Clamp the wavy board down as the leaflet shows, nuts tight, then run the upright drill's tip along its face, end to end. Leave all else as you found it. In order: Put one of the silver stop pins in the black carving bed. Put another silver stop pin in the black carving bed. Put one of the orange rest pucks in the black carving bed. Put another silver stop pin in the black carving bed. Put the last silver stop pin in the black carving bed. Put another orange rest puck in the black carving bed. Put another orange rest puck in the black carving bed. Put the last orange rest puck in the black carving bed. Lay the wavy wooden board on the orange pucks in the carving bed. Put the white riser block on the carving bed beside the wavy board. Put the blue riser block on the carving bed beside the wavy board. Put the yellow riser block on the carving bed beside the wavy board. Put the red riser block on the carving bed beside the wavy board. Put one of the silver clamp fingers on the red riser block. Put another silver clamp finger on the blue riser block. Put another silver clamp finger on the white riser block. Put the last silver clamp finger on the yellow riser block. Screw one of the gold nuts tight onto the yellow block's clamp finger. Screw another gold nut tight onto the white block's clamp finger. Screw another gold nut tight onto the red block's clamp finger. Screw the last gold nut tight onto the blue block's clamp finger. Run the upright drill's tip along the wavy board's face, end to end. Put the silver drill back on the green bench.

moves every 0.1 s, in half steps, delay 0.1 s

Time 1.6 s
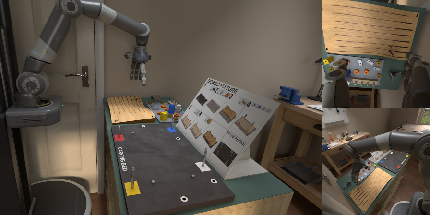C518 R470555552500600500463500593152t500408676i530590678m500590678r470590678e390468496

hold
Ri500503499r500503499
Ri500513494r500513494
Ri500520490r500520490
Ri500528483r500528483
Ri500522485r500522485
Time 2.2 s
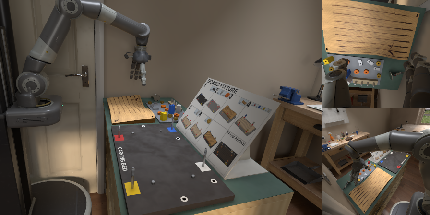C518 R470555552500600500463500593152t500408676i530605671m500590678r470605671e390468496

Ri500512491r500512491
Ri500506495r500506495
Ri500503497r500503497
Rt500501500m500499500
Rt500509500i500502498m500491500r500502498
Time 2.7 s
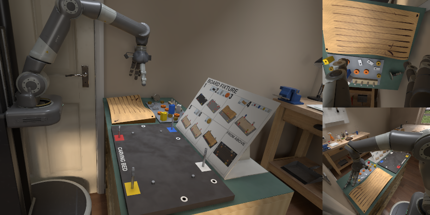C518 R470555552500600500463500593152t500407676i530623659m500590678r470623659e390468496

R500498500t500512500m500488500
Rt500511500m500489500
Rt500509499m500490499
Rt500507499m500489499
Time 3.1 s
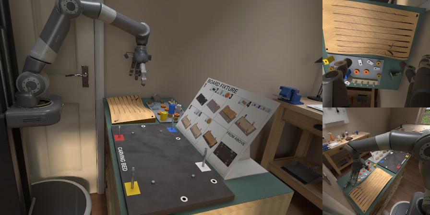C518 R470555552500600500463500593134t500419676i530622660m500577679r470622660e390468496

Rt500507499m500489499
Rt500507500m500488500
Rt500507500m500487500
Rt500508500m500487500
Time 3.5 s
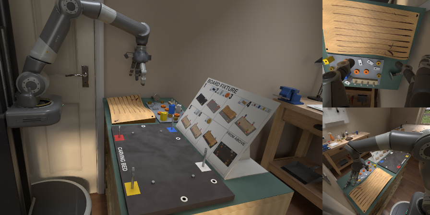C518 R470555552500600500463500593115t500427676i530622660m500565678r470622660e390468496

Rt500509500m500488500
Rt500509500m500488500e502490500
Rt500509500m500488500
R500502500t500509500m500488500e502482502
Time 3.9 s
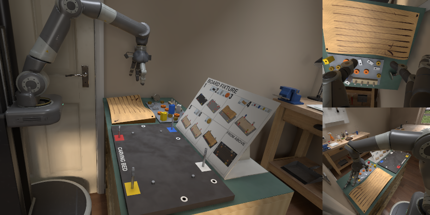C518 R470555552500600500463500593088t500436676i530622660m500548678r470622660e390468496

Rt500510500m500488500e505478503
Rt500510500m500488500e504474501
Rt500510500m500488500e506476501
Rt500511500m500488500e507472503
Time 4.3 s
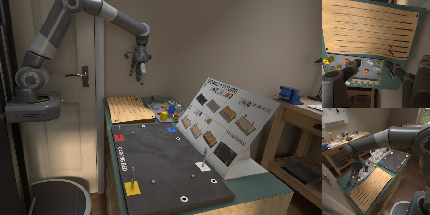C518 R470555552500600500463500593063t500447676i530622660m500534678r470622660e391463497

Rt500512500m500490500e507468503
Rt500512500m500495500e507466503
Rt500512500m500497500e509466504
Rt500512500e509466504
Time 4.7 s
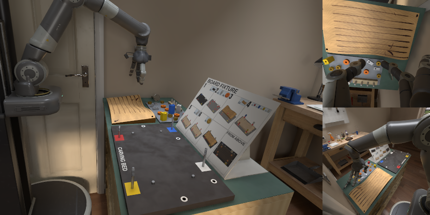C518 R470555552500600500463500593040t500459676i530622660m500523678r470622660e393457497

Rt500513500e511466504
Rt500502500m500498500e511466504
Rt500508497i500501499m500486495r500501499e511466504
Rt500505500i500503497m500500501r500503497e511466506
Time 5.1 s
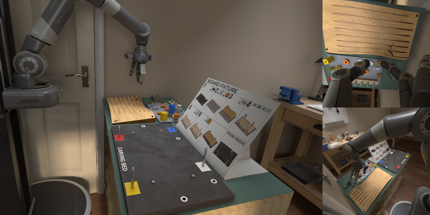C518 R470555552500600500463500593028t500470676i530622660m500522678r470622660e396449498

Rt500509498i500501499m500492497r500501499e513466505
Rt500499501i500503497m500507502r500503497e513466505
Rt500501501i500505496r500505496e513468505
Re513470505
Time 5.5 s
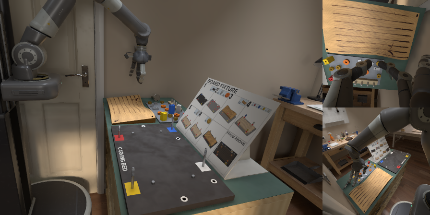C518 R470555552500600500463500593016t500476675i530621661m500516676r470621661e399442500

Ri500504496m500503501r500504496e513470505
Ri500501499r500501499e514470507
Re514470507
Re514470507
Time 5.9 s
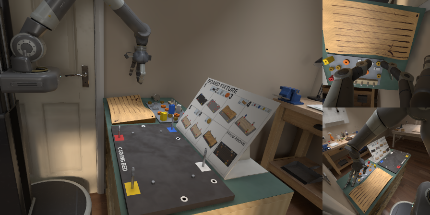C518 R470555552500600500463500593023t500476676i530625657m500522678r470625657e402436501

Re513474505
Re511480504
R500498498e507484503
Re505486503
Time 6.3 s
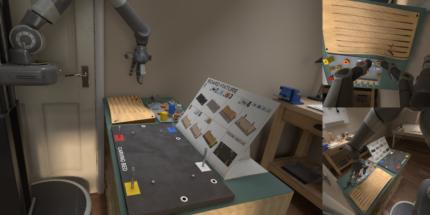C518 R470555552500600500463500593023t500476676i530625657m500522678r470625657e405430503

hold
Re502494502
R500498500
hold
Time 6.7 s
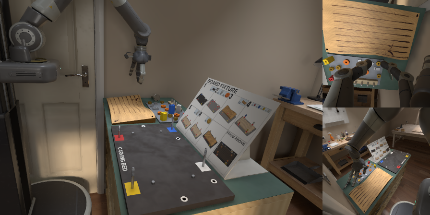C518 R470555552500600500463500593023t500476676i530625657m500522678r470625657e406428503

hold
R502470498
R502446491500504500500
R508452470502520500500
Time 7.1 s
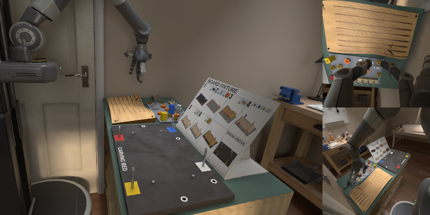C518 R470551552500600500463500593023t500476676i530625657m500522678r470625657e405427503

R517474445502538502500
R526490429502550502500
R526498421502554502500
R524500417502554502500
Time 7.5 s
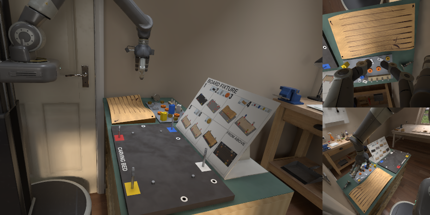C518 R474546540500600502493498600023t500476676i530625657m500522678r470625657e402423498

R526498417504554499500
R526500419504556499500
R524500421502554500500
R523500432502546500500
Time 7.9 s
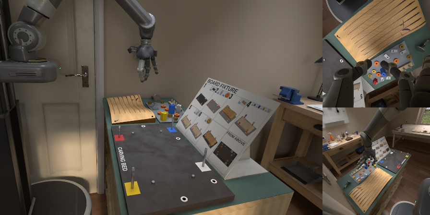C518 R480546522501600504535495594023t500476676i530625657m500522678r470625657e401422493

R517500445502536498500
R510500467500520498500
hold
R500500502500500500500
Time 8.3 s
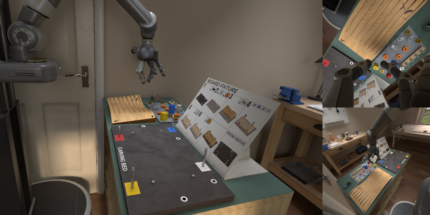C518 R483546512503600505555494583023t500476676i530625657m500522678r470625657e401421490

hold
hold
R498498500
hold
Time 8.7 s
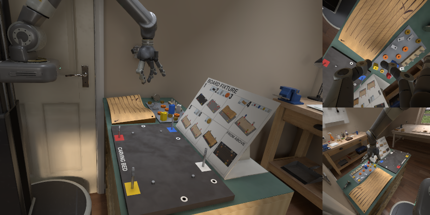C518 R483546512503600505555494583023t500476676i530625657m500522678r470625657e401422490

hold
hold
B499500501
B492500510
B478499526
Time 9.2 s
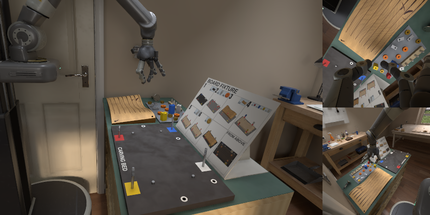C518 R483546512503600505555494583023t500476676i530625657m500522678r470625657e401421490

B463499543
R492496502 B452498554
R496498501 B447497562
B447497562
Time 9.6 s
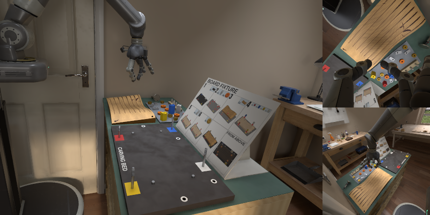C518 R464546523502600505545494589023t500476676i530625657m500522678r470625657e385422491

B452498555
B461498543
B475499529
R504502501 B490500510
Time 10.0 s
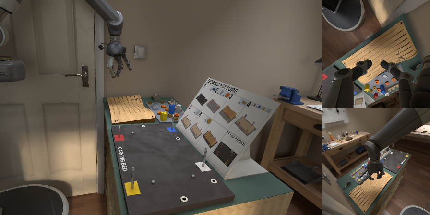C518 R434545534502600506529494596023t500476676i530625657m500522678r470625657e362421489

R508502498 B498500493
B500500481
B499500470
R500498498 B499500459
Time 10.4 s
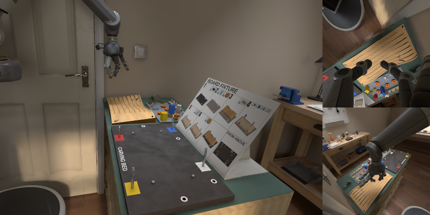C518 R433546531502600505529494595023t500476676i530625657m500522678r470625657e360421487

B499500449
R502502498 B498500440
B497500433
R500498498 B497500428
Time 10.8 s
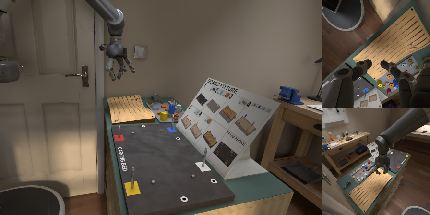C518 R443546511503600505543494590023t500476676i530625657m500522678r470625657e364421478

B498500425
B498500423
R500500498 B497500424
R498500498500502500500 B497500427
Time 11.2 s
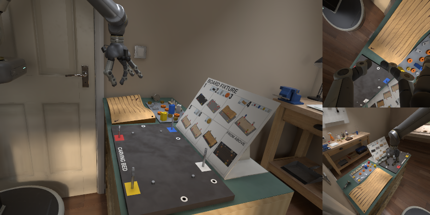C518 R452546477504600505563494578023t500476676i530625657m500522678r470625657e368421463

B497500431
R500500502 B498500437
B498500444
B498500454
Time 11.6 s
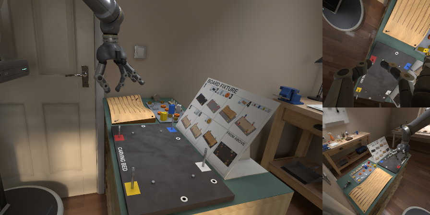C518 R453546445504600504578494562023t500476676i530625657m500522678r470625657e368421449

B499500464
R501500504 B499500476
B499500488
R499500504500498500500 B504500501
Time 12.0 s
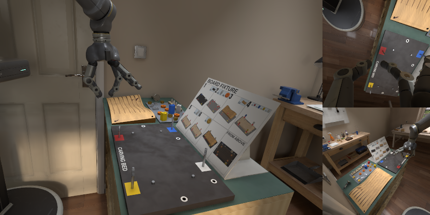C518 R450546428505600503585494553023t500476676i530625657m500522678r470625657e366421442

R498498502 B514500514
B527501527
R507504503 B540501539
B550502548
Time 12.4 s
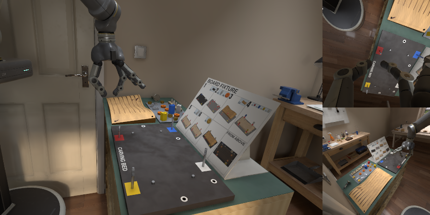C518 R456545433505600504582493556023t500476676i530625657m500522678r470625657e372421444

B556503556
R500500502 B560503559
R500500502498500500500 B561503557
R500500500 B559503556
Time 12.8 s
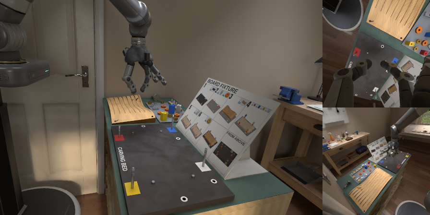C518 R482546459504600504572494569023t500476676i530625657m500522678r470625657e397421456

B553503551
B544502541
B533501530
B520501518
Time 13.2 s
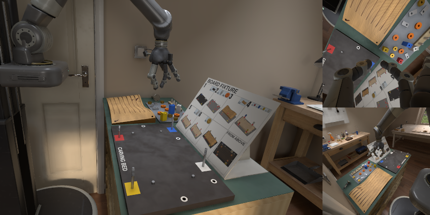C518 R502546488503600504561495579023t500476676i530625657m500522678r470625657e418422472

R497498496
R497496495
hold
hold
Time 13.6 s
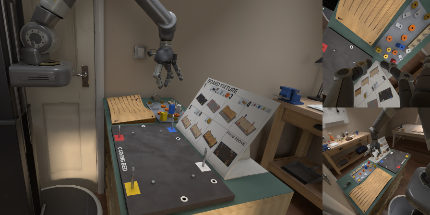C518 R505546494503600504558495581023t500476676i530625657m500522678r470625657e423422475

hold
hold
hold
hold
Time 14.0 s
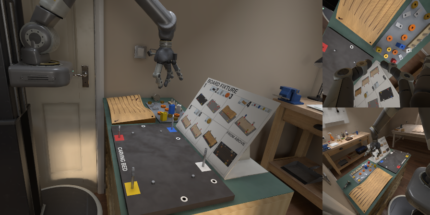C518 R506546493503600504558494581023t500476676i530625657m500522678r470625657e423421475

hold
hold
hold
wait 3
R511488524500498500500
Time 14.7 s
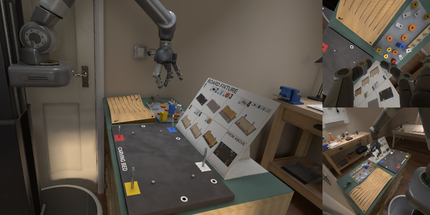C518 R506546493503600504558494581023t500476676i530625657m500522678r470625657e423421475

R523478552500496500500
R536484584500494500500
R544496605500492500500
R550502612500490500500
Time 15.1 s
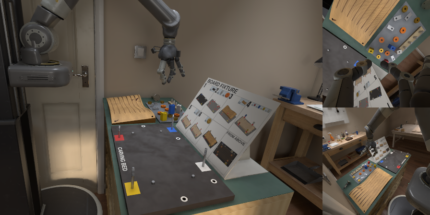C518 R511542507503600505555494583023t500476676i530625657m500522678r470625657e425424479

R550502614500490500500
R548500615500492498500
R548500615502492498500
R548502613502490500500
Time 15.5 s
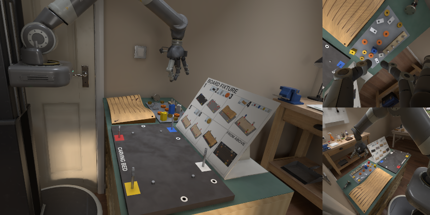C518 R522543532502600504550495587023t500476676i530625657m500522678r470625657e436435490

R546510605502490500500
R535536581502494498500
R520564549
R510580520502498498500
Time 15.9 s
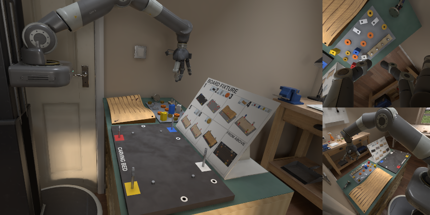C518 R531548553502600504545495589023t500476676i530625657m500522678r470625657e445451502

R505586503
R502588498
R500586498
R500578498
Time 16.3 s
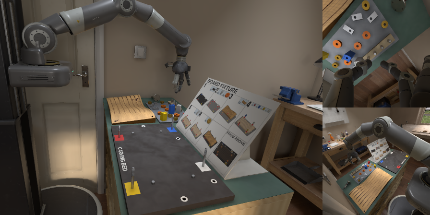C518 R532565554502600505544495590023t500476676i530625657m500522678r470625657e450460505

R500562498
R500534498
R500510498
hold
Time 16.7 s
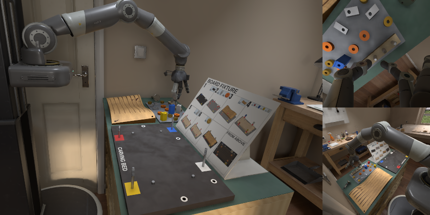C518 R531578554502600505544495590023t500476676i530625657m500522678r470625657e453466506

hold
hold
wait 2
R502524500
R502546500t500505500m500496500
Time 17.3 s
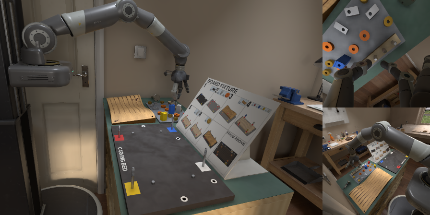C518 R531578554503600505544494590023t500476676i530625657m500522678r470625657e453466506

R502546500t500506500m500495500
R500530500
R500516498t500506500m500495500
Rt500506500m500495500
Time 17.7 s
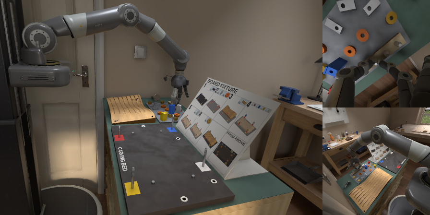C518 R532586554502600505544495590014t500480676i530625657m500518678r470625657e455471507

Rt500503500m500499500
Rt500502498i500498502m500496498r500498502
Rt500503498i500494505m500494497r500494505
Rt500505498i500493506m500492497r500493506
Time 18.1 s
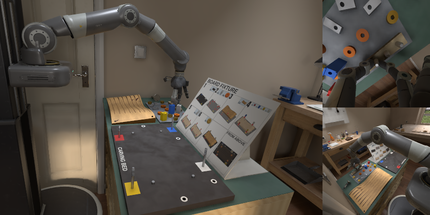C518 R532587554503600505544494590011t500483676i530625657m500517678r470625657e455471507

Ri500493506r500493506
R500496500i500492506r500492506
R500484500i500494504r500494504
R500468500
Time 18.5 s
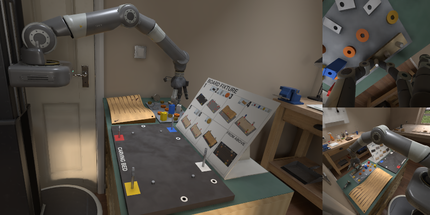C518 R532587554503600505544494590009t500483676i530616664m500516678r470616664e455471507

R498454500i500496503r500496503
R499444496500502500500i500494504r500494504
R492434473
R483430446500506500500i500498501r500498501
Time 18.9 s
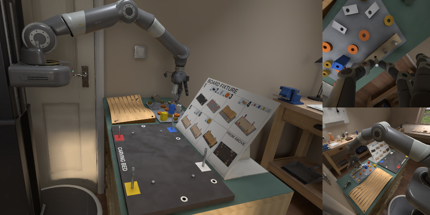C518 R532580554503600505544494590009t500483676i530611668m500516678r470611668e453466506

R470454416500510500500i500499500r500499500
R462484394498510502500i500499501r500499501
R461500383498510502500
R463500383500512502500
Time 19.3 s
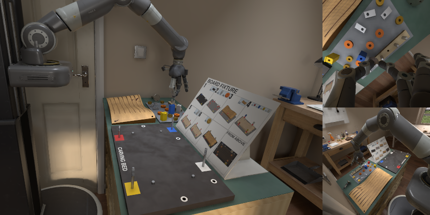C518 R527568540504600505549494587009t500483676i530607670m500516678r470607670e447449496

R461500383500512502500i500500499r500500499
R465500383498512502500
R469500382498512500500
R472500383500512500500i500499500r500499500
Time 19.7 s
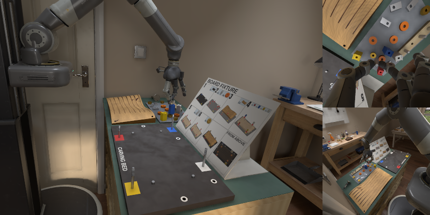C518 R518569511504600505557494582009t500483676i530606671m500516678r470606671e442438483

R473498381500512502500
R477498380498512502500
R481500379498512502500
R485500380498512500500
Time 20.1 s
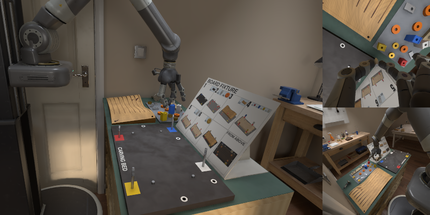C518 R513568488504600505564494577009t500483676i530605671m500516678r470605671e438432471

R489500378500512500500
R491500377500512500500
R495500378498512500500
R498500380498512502500e502506459
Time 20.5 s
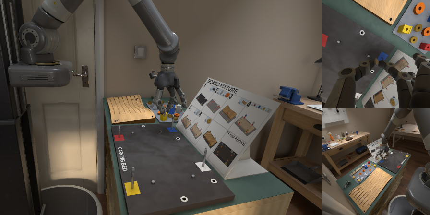C518 R510568458504600504571494570009t500483676i530605671m500516678r470605671e436430459

R499500380498512502500e505510456
R501500379500514500500e506514452
R507500378500514498500
R509498378500512500500
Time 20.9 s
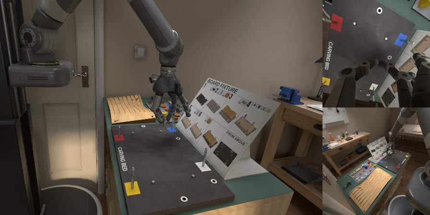C518 R509568434504600503577495564009t500483676i530605671m500516678r470605671e437433449

R512500379498512500500
R516500378498512498500
R520500379500512498500
R522500381500512500500
